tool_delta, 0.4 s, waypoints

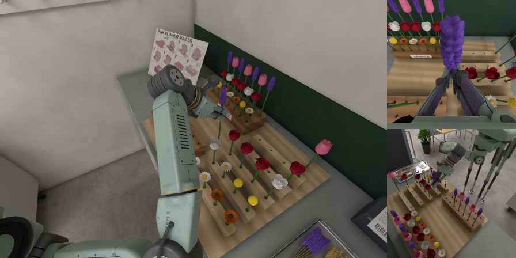R 85 400 437, 63 70 34, 48 0 -88, 5. Base. Camera 645, -2 74 68, 100 2 0

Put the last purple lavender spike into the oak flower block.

R445459458500499500500 B500500500
